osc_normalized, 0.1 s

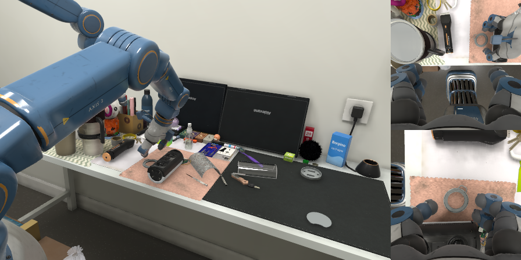R 639 -51 72, 7 40 -91, 100 0 7, 54, tips 0 -39 110, 15 38 112, -15 38 112. L 565 69 244, 24 1 -97, 4 -100 0, 103, tips 0 64 116, 15 -62 117, -15 -62 117. Camera -92 -522 473, 86 37 -36, 42 -91 5

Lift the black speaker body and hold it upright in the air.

[0.015, 0.014, -0.060, 0.000, 0.000, 0.000, 0.05, 0.000, 0.000, 0.000, 0.000, 0.000, 0.000, 0.000, 0.000, 0.000, 0.000, 0.000, 0.000, 0.000, 0.000, 0.000, -0.81, 0.000, 0.000, 0.000, 0.000, 0.000, 0.000, 0.000, 0.000, 0.000]
